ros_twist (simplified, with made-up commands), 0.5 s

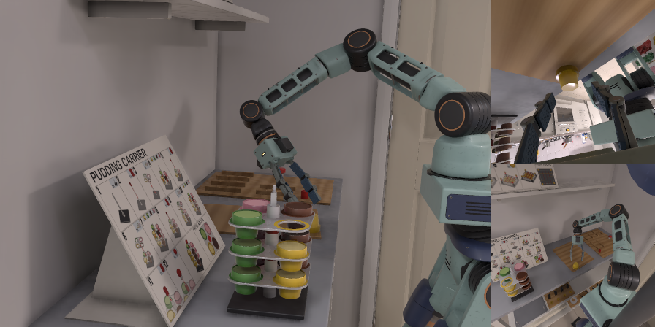R 401 -49 85, -56 40 -72, -59 -81 1, 74. Base. Camera 368 1407 474, 13 -97 -20, -99 -14 3

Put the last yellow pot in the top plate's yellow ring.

twist: {linear: {x: 0.016, y: -0.028, z: -0.029}, angular: {x: 0.35, y: 0.38, z: -0.40}}
gripper: {position: 0.074}
cmd_vel: {linear: {x: 0.000, y: 0.000}, angular: {z: 0.000}}
